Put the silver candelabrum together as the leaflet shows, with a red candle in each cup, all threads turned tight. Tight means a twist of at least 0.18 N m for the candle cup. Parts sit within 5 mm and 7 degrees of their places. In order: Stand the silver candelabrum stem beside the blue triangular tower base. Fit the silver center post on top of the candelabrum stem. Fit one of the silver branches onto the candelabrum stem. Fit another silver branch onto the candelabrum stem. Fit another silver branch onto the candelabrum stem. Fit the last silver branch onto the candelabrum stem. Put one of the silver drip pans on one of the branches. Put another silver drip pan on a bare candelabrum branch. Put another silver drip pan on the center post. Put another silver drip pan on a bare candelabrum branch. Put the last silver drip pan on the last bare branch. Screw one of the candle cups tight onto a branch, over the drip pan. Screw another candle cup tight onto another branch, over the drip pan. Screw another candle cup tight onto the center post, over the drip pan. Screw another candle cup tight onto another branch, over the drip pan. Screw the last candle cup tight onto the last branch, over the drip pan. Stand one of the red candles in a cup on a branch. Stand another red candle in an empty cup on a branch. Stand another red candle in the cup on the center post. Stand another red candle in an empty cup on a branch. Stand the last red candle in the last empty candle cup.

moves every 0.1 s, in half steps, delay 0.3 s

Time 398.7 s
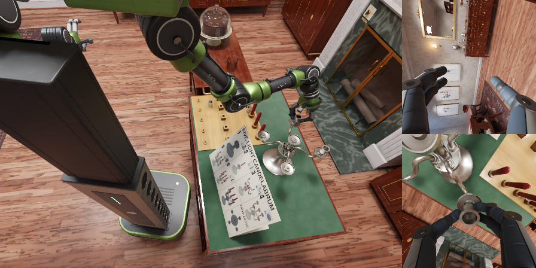C557 R618699404497600497415499552025t500478644i512519646m488520646e525641382 L355645483487518597502598482080t500549646i512452647m488452647e372654353

R499498498499592496500t500522490i500483493m500482493
R499496498498624494500t500519492i500484494
R499496498498636494500t500517494i500486495m500484495
R498494497498640494500t500515494i500487495m500485495
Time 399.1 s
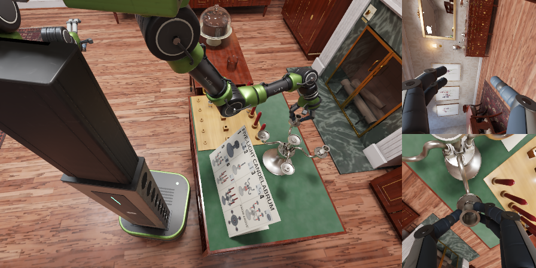C557 R618699404498600497417500556019t500481643i512516645m488518646e525641382 L355645483487518597502598482080t500549646i512452647m488452647e372654354

R498494497497642495500t500515495i500488496m500486495
R498494494497644495500t500514495i500489496m500487495
R497494495495636496500t500510497i500492498m500490497
Rt500504499i500497499m500497499
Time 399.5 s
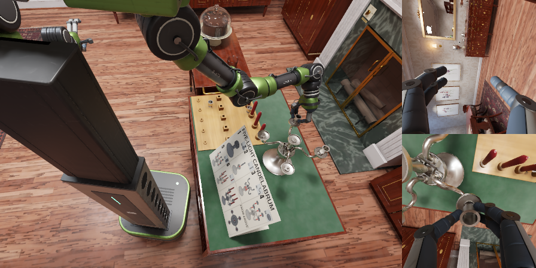C557 R618699404499600498481502598020t500481644i512516645m488518646e537631388 L355645483487518598502598482080t500549646i512452647m488452647e372654353

R496494493498530501500t500499500i500501500m500501500
R497496495499462503500m500501500
R498498497502410503500
R497498499501378504500
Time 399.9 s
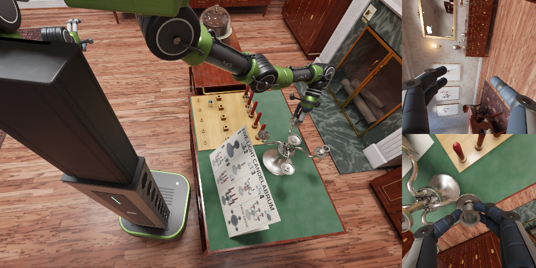C557 R618699404499600497536503593022t500479644i512518646m488519646e548619391 L355645483487518598502598482080t500549646i512452647m488452647e372654353

R498496497501364504500
R499496498499360503500
R499496498499358503500
R497498499501358502500
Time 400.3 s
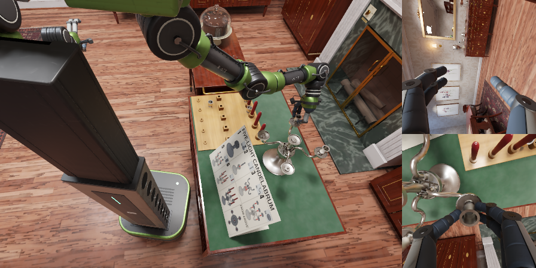C557 R619699404498600498478502598024t500478644i512519646m488520646e537631388 L355645483487518597502598482080t500549646i512452647m488452647e372654353

R497498499501366502500t500498501i500501500
R499496498t500508498i500493498m500493498
R498496497501470497500t500518493i500486495m500485495
R498498497501540497500t500521491i500484494m500484494
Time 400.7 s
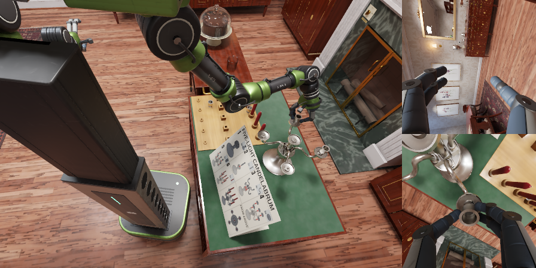C557 R619699404497600497415499552025t500477644i512519646m488520646e525642382 L355645483487518597502598482080t500549646i512452647m488452647e372654353

R498498497499592496500t500513495i500489496m500489496
R498498497498624497500t500512496
R498496497497636495500t500513496i500488496m500488496
R498496494497642495500t500515495i500487496m500487496
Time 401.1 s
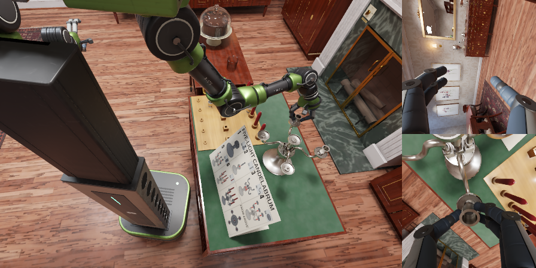C557 R619699404498600498417500556020t500481643i512517645m488517646e525641382 L355645483487518597502598482080t500549646i512452647m488452647e372654354

R497496495497644495500t500516494i500486495m500486495
R497496495495644496500t500515494m500487495
R496494493496634498500t500511497i500490497m500490497
Rt500504499i500497499m500497499
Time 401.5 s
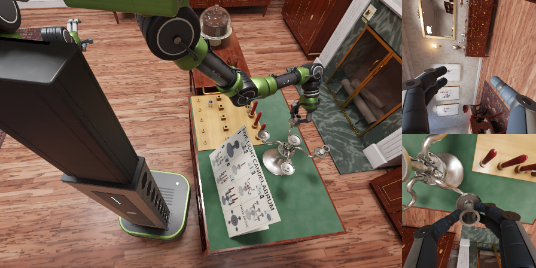C557 R619699404499600498481501598020t500481644i512517646m488517646e537631388 L355645483487518598502598482080t500549646i512452647m488452647e372654353

R496494493497530502500t500499500i500501500m500501500
R495498496499462503500t500499500i500501500m500501500
R496498498501410504500
R496498498502378503500
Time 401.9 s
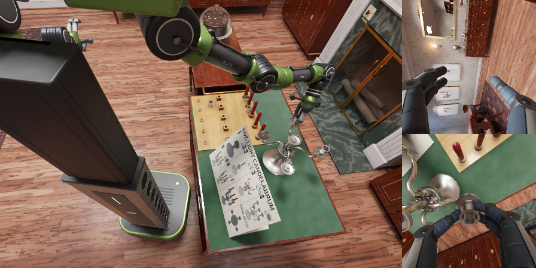C557 R619699404499600497536503593022t500480644i512518646m488519646e548619390 L355645483487518598502598482080t500549646i512452647m488452647e372654353

R498496497501364504500
R498496497499358503500
R499496498499358503500t500501499
R497498499501358502500
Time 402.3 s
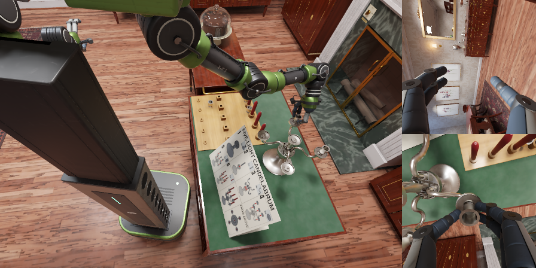C557 R619699404498600498478501598024t500478644i512519646m488519646e537631388 L355645483487518597502598482080t500549646i512452647m488452647e372654353

R499496498501366502500t500498501i500501500
Rt500508498i500493498m500493498
R498496497501470497500t500518494i500486495m500485495
R498498497499540496500t500521492i500484494m500483494
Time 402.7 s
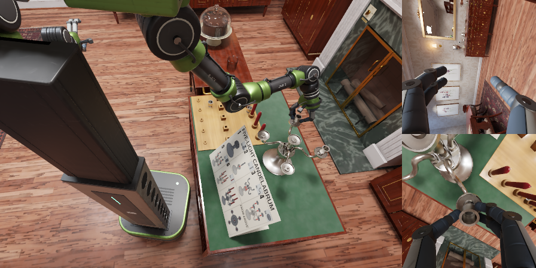C557 R619699404497600497415499552025t500477644i512519646m488519646e525641382 L355645483487518597502598482080t500549646i512452647m488452647e372654353

R498498497499592496500t500514495i500489496m500488496
R498498497498624494500t500512496i500490497m500489496
R498496497498636494500t500510496i500491497m500490496
R497496495497640495500t500511496m500489496
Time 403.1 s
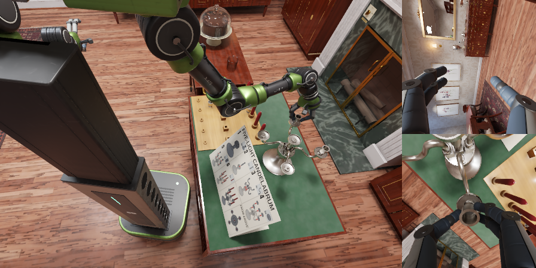C557 R619699404498600497417500556020t500480644i512517645m488517646e525641382 L355645483487518597502598482080t500549646i512452647m488452647e372654354

R497496495497642495500t500512496i500490497
R497496495495644496500
R496496493496636498500
R494494492497598499500
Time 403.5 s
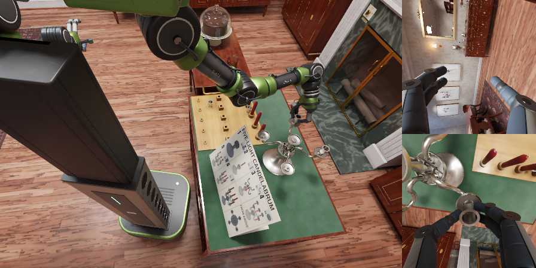C557 R618699404499600498481502598020t500480644i512517645m488517646e537631388 L355645483487518598502598482080t500549646i512452647m488452647e372654353

R494494492498554501500
R494496494498522501500
hold
hold
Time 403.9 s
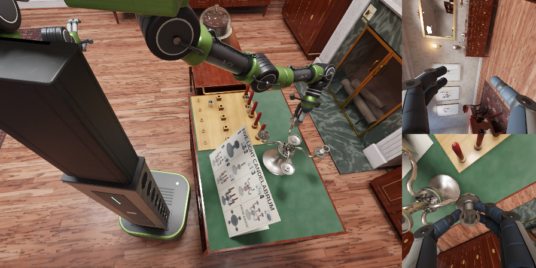C557 R619699404499600497541503591020t500480644i512517646m488517646e549618391 L355645483487518598502598482080t500549646i512452647m488452647e372654353

Rt500511496
hold
R495498496501494502500t500505498i500495498m500495498
R496498498501486502500t500501500i500499500m500499500
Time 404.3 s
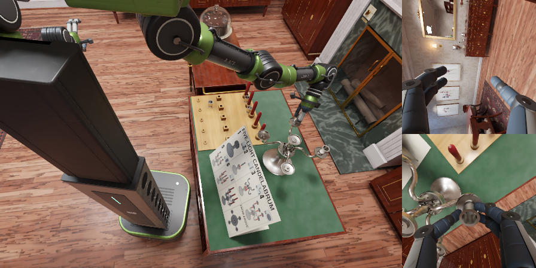C557 R618698404499600496544504590020t500480644i512517646m488517646e550616391 L355645483487518597502598482080t500549646i512452647m488452647e372654353

R498500497501458502500t500499500i500501500m500501500
R499500498501420502500
R499498498502386503500
R496498498501368504500
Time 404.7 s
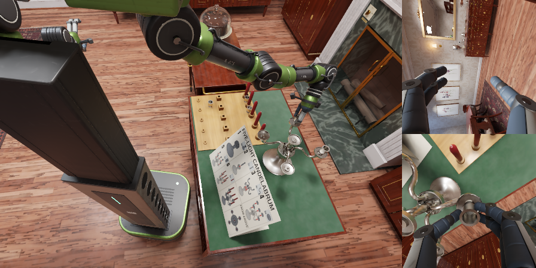C557 R619698403499600497536504593023t500479644i512519646m488519646e548618391 L355645483487518597502598482080t500549646i512452647m488452647e372654353

R496496498501360504500
R496496498499358503500
R499496498501356502500
R499496498501356502500i500498500
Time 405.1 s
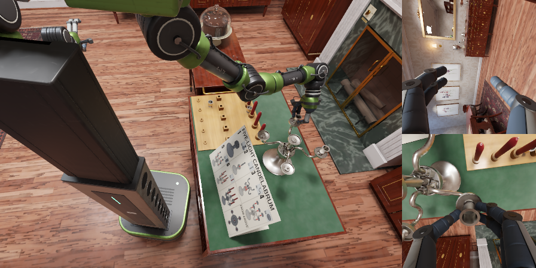C557 R619699404498600498469501595024t500478644i512520646m488519646e536633387 L355645483487518597502598482080t500549646i512452647m488452647e372654353

R499496498502386499500t500502500i500497499m500497499
R499496498501438497500t500512496i500490497m500489497
R499496498501506497500t500521491i500483493m500482493
R499498498499568496500t500523490i500482493m500481493
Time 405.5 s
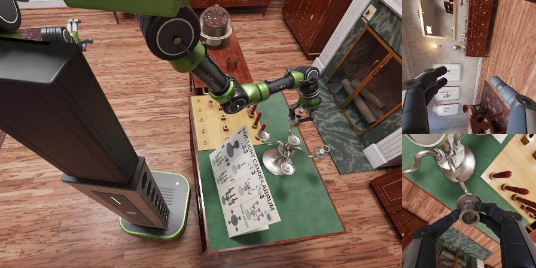C557 R618699404497600497411499546024t500478644i512519646m488519646e524642381 L355645483487518597502598482080t500549646i512452647m488452647e372654353

R499496498499610496500t500517493i500487495m500485495
R499496498498632494500t500512496i500490497m500488496
R499496496498640494500t500514495i500489496
R498496494497642495500t500516495i500488496m500486495
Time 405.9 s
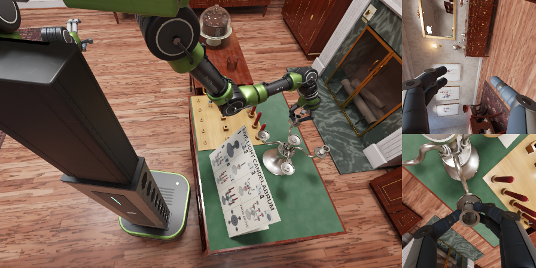C557 R618699404498600497423500563020t500481643i512517645m488517646e526640383 L355645483487518598502598482080t500549646i512452647m488452647e372654354

R497494495497644495500t500517493i500486495m500485494
R497494495495644496500t500516494i500487495m500485495
R496494493496614498500t500508497i500493498m500492498
R496494493496562501500t500499500i500500501m500500501
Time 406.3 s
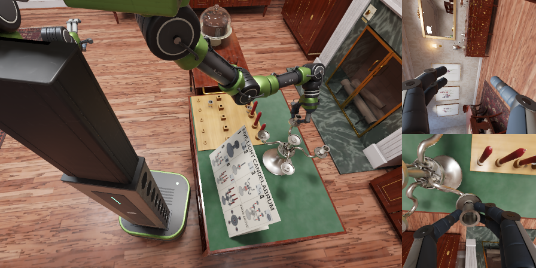C557 R618699404499600498491502600020t500481644i512517645m488517646e539629388 L355645483487518598502598482080t500549646i512452647m488452647e372654353

R497496495498496501500i500501500m500501500
R498498497499434503500
R498498497502390503500
R496496498501368504500
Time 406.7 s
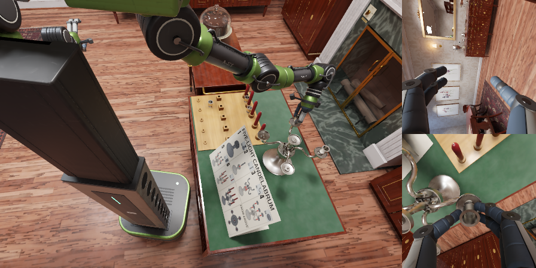C557 R619699404499600497534503594023t500479644i512518646m488519647e548619391 L355645483487518598502598482080t500549646i512452647m488452647e372654353

R498496497501360504500
R498496497499358503500
R499496498499358503500i500498499
R497498499501358502500m500499499
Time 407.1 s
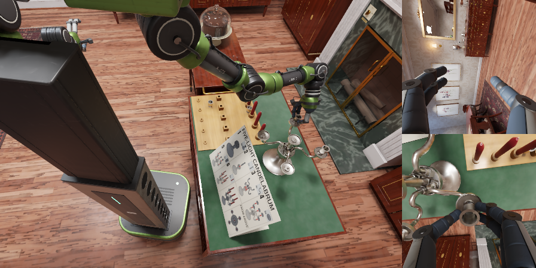C557 R619699404498600498469501595024t500478644i512519646m488519646e535633387 L355645483487518597502598482080t500549646i512452647m488452647e372654353

R499496498500386500500t500506499i500494499m500493498
R499496498501440497500t500516494i500488496m500486495
R499496498501506497500t500524489i500481493m500480492
R498498497501568497500t500518493i500486495m500486495
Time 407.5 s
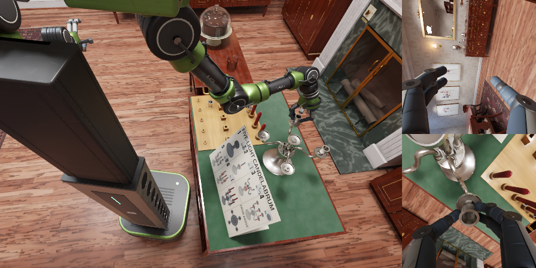C557 R619699404497600497411499545023t500478644i512518646m488518646e524642381 L355645483487518597502598482080t500549646i512452647m488452647e372654353

R498498497499610496500t500513495i500490496m500489496
R498496497498632494500t500515495i500489496m500487496
R498496497497640495500t500517494i500487495m500486495
R497496495497644495500t500519493i500485495m500484494
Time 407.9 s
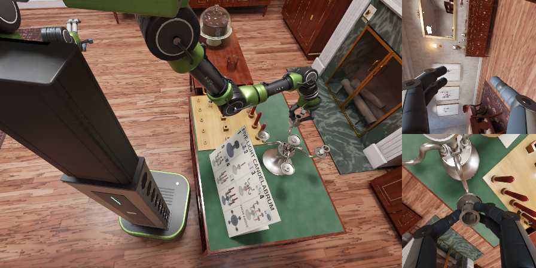C557 R619699404498600498422500563020t500480643i512517645m488517646e526640383 L355645483487518598502598482080t500549646i512452647m488452647e372654354

R497496495495644496500t500518493i500486495
R497496495495644496500t500517493m500485494
R496494493496614498500t500509497i500493498m500492498
R496494493497562499500t500499500i500499500m500499500
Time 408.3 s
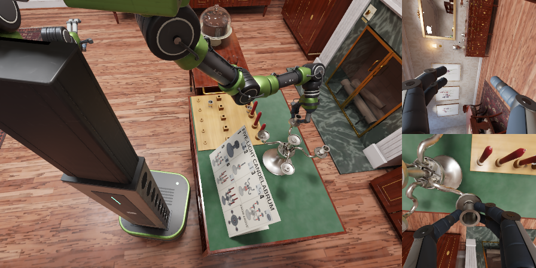C557 R618699404499600498491502600020t500481643i512517646m488518646e539629389 L355645483487518598502598482080t500549646i512452647m488452647e372654353

R497496495498496501500i500501500m500501500
R497498495499434503500
R498498497501390504500
R496496498501368504500
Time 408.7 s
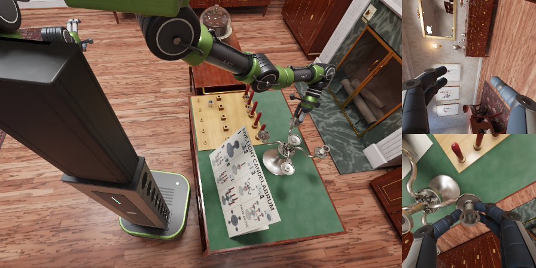C557 R619699404499600497534503594023t500479644i512518646m488519646e548619390 L355645483487518597502598482080t500549646i512452647m488452647e372654353

R496496498501360504500
R496496498499358503500i500498500
R499496498499358503500i500498499
R499496498501358502500t500502499i500498499
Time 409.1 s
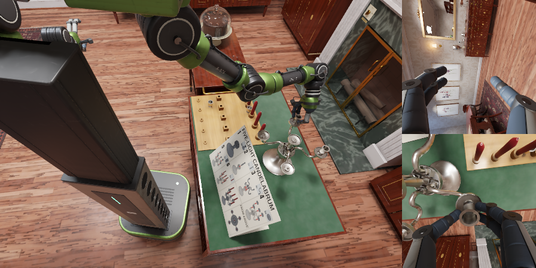C557 R619699404498600498468501595024t500478644i512519646m488519646e535633387 L355645483487518597502598482080t500549646i512452647m488452647e372654353

R499496498500388500500t500506499i500494498m500494498
R498496497501440497500t500516495i500487496m500486496
R498496497499506496500t500520492i500484494m500483494
R498498497501568497500t500515495i500488496m500488496
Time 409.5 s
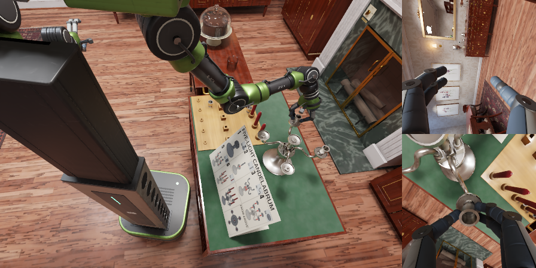C557 R619699404497600497411499545023t500479644i512518646m488519646e524642381 L355645483487518597502598482080t500549646i512452647m488452647e372654353

R498498497499610496500t500514495m500488496
R498498497498632497500t500513496i500489497m500489496
R498496497497640495500t500514495i500488496m500487496
R497496495497644495500t500516494i500487496m500486495
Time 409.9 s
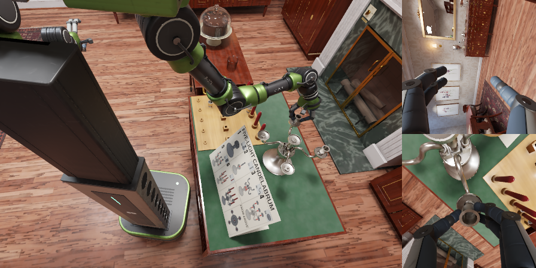C557 R619699404498600498423500563020t500480644i512517645m488517646e526641383 L355645483487518597502598482080t500549646i512452647m488452647e372654353

R497496495495644496500t500517494i500486495m500485495
R497496495495644496500t500516494i500487495m500486495
R496494493496614498500t500508497i500493498m500493498
R494494492497562499500t500499500i500499500m500501500
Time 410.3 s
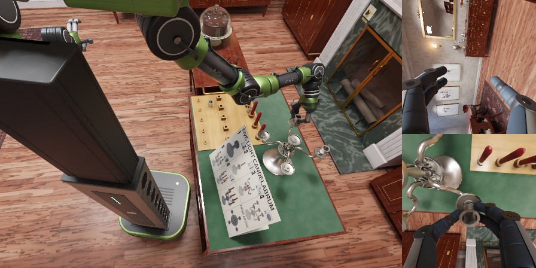C557 R619699404499600498491502600020t500480644i512517646m488517646e539629389 L355645483487518598502598482080t500549646i512452647m488452647e372654353

R496496493498494501500t500499500i500501500m500501500
R497498495501432504500
R496498498501390504500
R496498498501368504500
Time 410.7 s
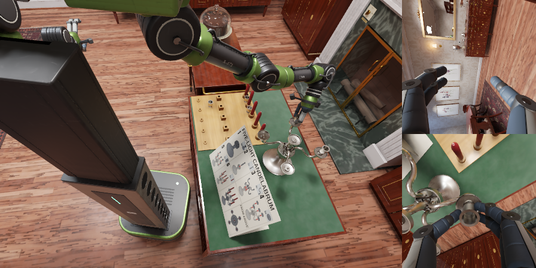C557 R619699404499600497534503594023t500479644i512518646m488519646e548619390 L355645483487518597502598482080t500549646i512452647m488452647e372654353

R496498498501360504500
R498496497499358503500
R499496498499358503500
R497496499501358502500i500498499
